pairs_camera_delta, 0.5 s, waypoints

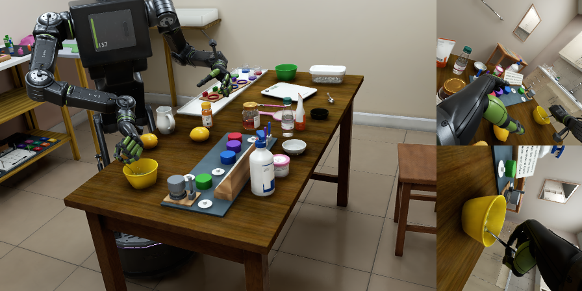R -310 56 1432, -43 82 -38, 83 19 -52, 0, tips 18 36 106, 19 54 108, 6 44 67, -10 41 60, -22 40 54. L -26 -226 1724, -55 62 -56, -80 -21 56, 96, tips 15 10 124, 21 -103 125, 4 -104 125, -12 -104 122, -28 -101 104. Base. Camera 1514, -9 -89 -45

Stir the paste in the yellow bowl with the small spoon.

R: position x=+8 y=+11 z=-24 rotation rx=+0.1 ry=+0.0 rz=+0.1 thumb thumb_x=+0 thumb_y=+4 thumb_z=-2 index index_x=+0 index_y=-3 index_z=-2 middle middle_x=+0 middle_y=+0 middle_z=+0 ring ring_x=+0 ring_y=+0 ring_z=+0 little little_x=+0 little_y=+0 little_z=+0 | L: position x=+1 y=+1 z=+0 thumb thumb_x=+0 thumb_y=+1 thumb_z=+0 index index_x=+0 index_y=+0 index_z=+0 middle middle_x=+0 middle_y=-1 middle_z=+1 ring ring_x=+0 ring_y=+0 ring_z=+0 little little_x=+0 little_y=-2 little_z=-1 | base forward=+0 left=+0 turn_left=+0.0
